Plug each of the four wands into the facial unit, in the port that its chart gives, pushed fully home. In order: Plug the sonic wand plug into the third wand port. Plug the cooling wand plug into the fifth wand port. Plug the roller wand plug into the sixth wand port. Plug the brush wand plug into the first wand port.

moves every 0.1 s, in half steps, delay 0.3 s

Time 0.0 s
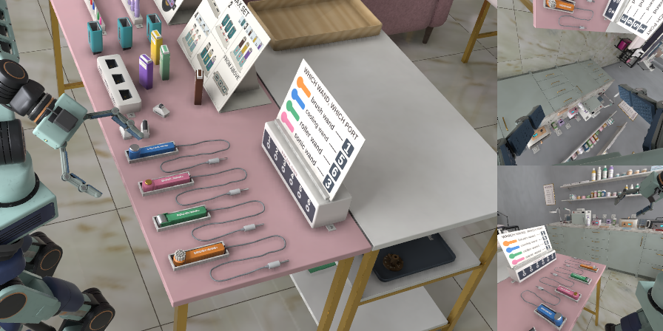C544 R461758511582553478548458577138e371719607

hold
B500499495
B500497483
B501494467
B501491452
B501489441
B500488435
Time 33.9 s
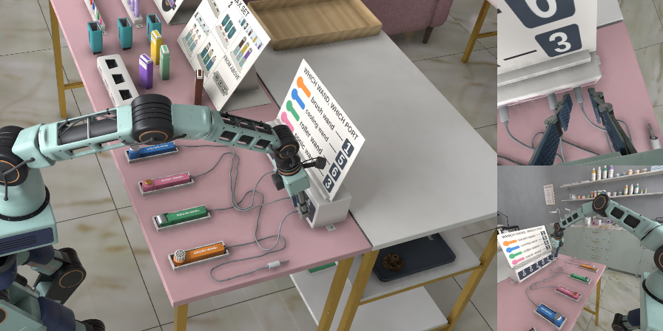C544 R574851579532594513538500408036e473754545

hold
hold
R501500502
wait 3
R491480495
R480460485
R466450461
R455456435
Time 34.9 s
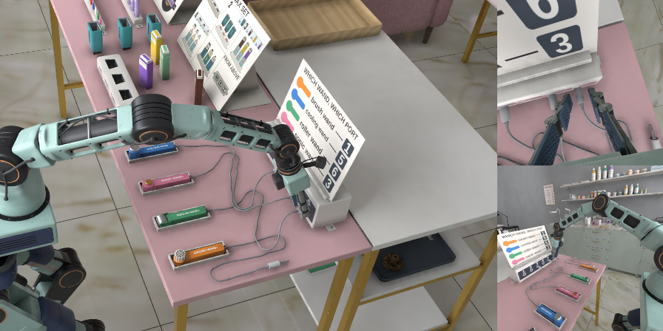C544 R574851579532594513538500408036e473754545

R448468416501502502500
R446482408
R450496406
R452502405
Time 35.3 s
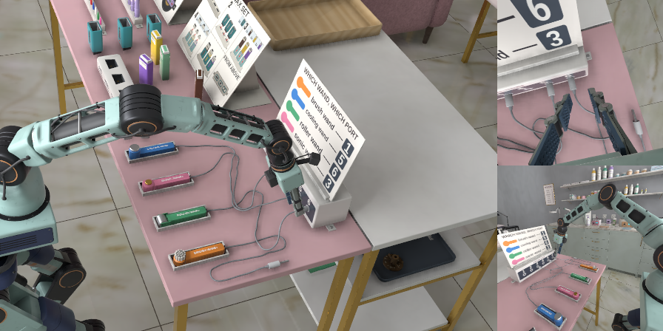C544 R567842571533593513538500407036e466743539

R456510410
R461518421
R472526436
R484530452500502500500
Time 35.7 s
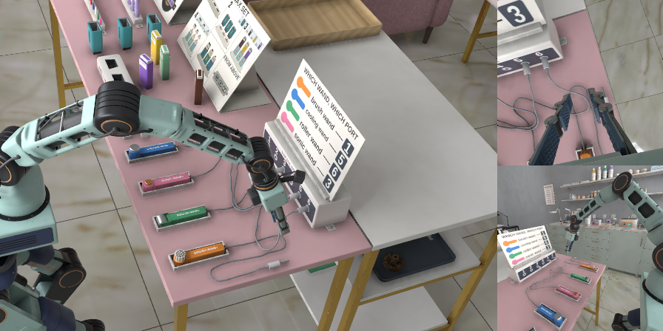C544 R556840551533593513537500407036e456734526

R495528474
R501520493
R502512499
hold
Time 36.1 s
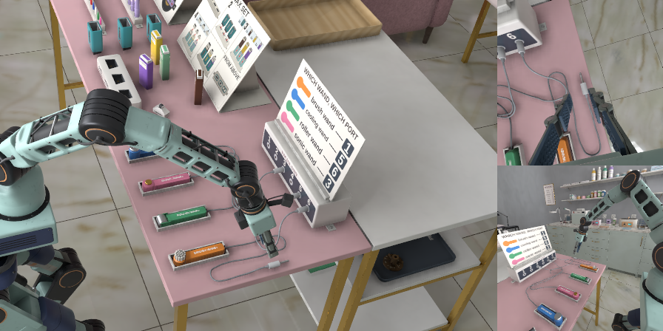C544 R550844537533593513537500407036e452733518

hold
hold
R506516499
R512532501
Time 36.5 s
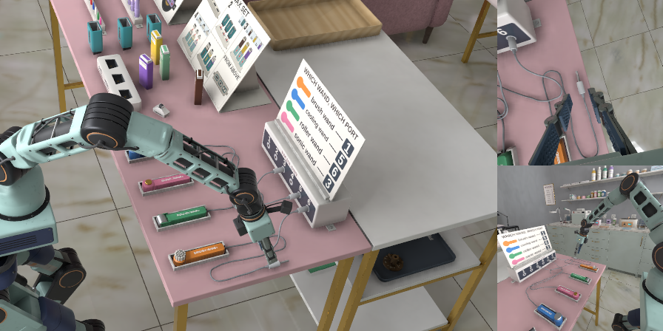C544 R550848535533593513537500407036e453734517

R512540503500498500500
R511536506
R511530504
R508524503
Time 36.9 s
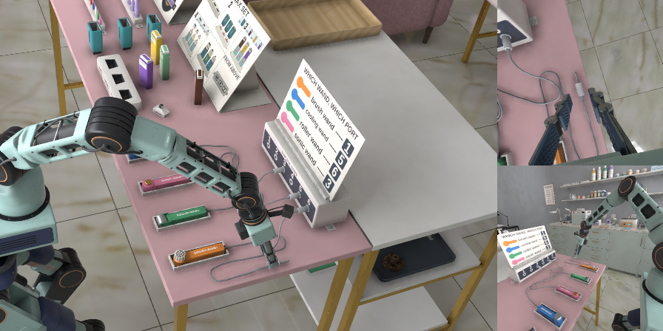C544 R551852535533594513537500407036e456737517

R505516502
R504510500
hold
hold
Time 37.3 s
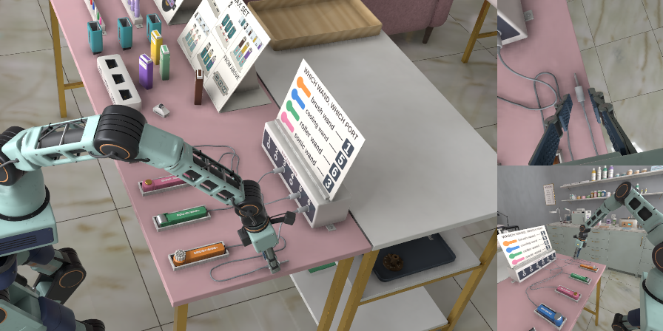C544 R553858536533594513537500407036e460741517

R500500500500498500464
hold
hold
hold
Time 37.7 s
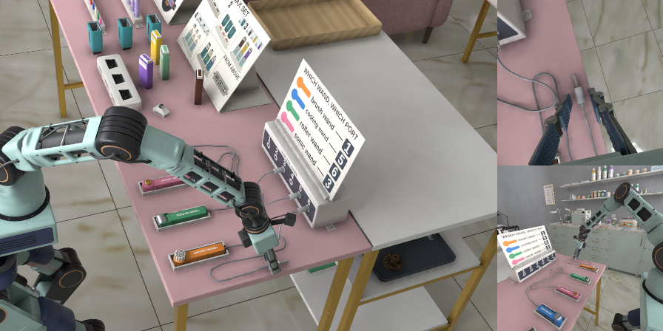C544 R554859536533593513537500407036e460742518

hold
hold
hold
hold
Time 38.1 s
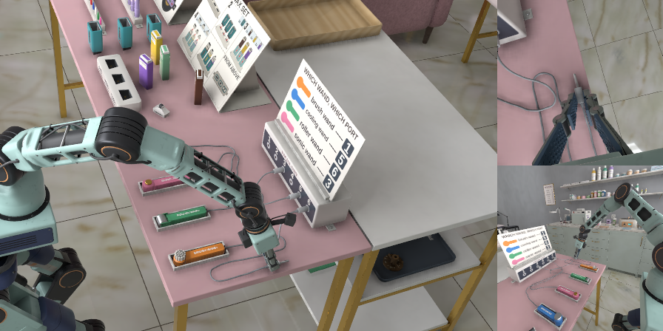C544 R554859536533593514538500408015e460743517

R499480507
R497460517
R487452543e484466523
R477456570e482460537
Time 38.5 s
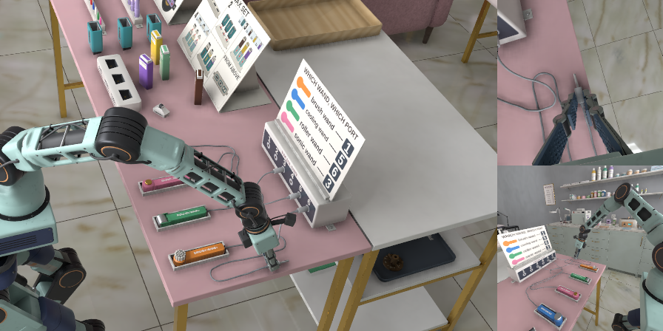C544 R554859536533593514538500408014e460743517

R472464588e484460551
R471472595e486466555
R469480596e488472556
R469484596e491476557
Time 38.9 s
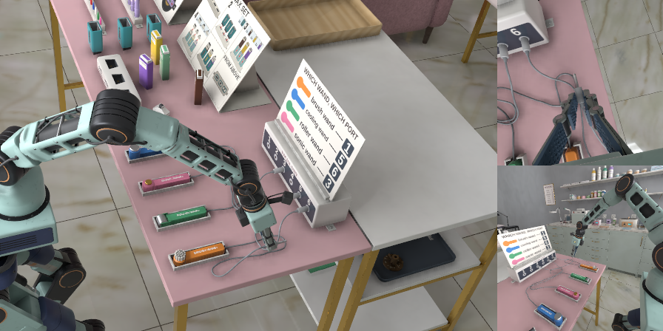C544 R551850545533593514538500407014e457735522

R470488598e492480559
R471492599e492486559
R471496599e495492560
R475496598e495494560
